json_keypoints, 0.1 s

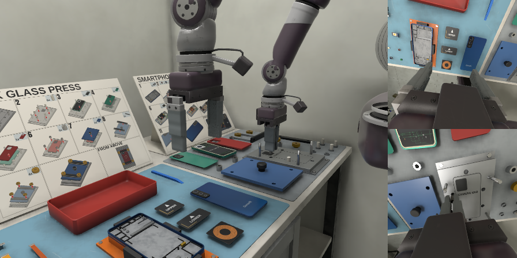R 404 -62 51, 1 0 -100, 2 -100 0, 9. L 371 308 175, 1 0 -100, 2 -100 0, 94. Base. Camera 38 686 322, 65 -72 -25, -75 -66 -4
{"right": {"points": [403.2, -62.3, 170.6, 403.8, -47.8, 50.7, 404.3, -76.4, 50.6]}, "left": {"points": [369.7, 308.7, 294.6, 371.8, 251.4, 174.8, 369.8, 365.4, 174.5]}, "base": [0.0, 0.0, 0.000]}

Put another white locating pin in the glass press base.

{"right": {"points": [403.2, -62.5, 168.3, 403.9, -49.4, 48.4, 404.4, -75.1, 48.3]}, "left": {"points": [369.8, 308.7, 294.6, 371.9, 251.5, 174.7, 369.9, 365.5, 174.5]}, "base": [0.1, -0.2, 0.000]}
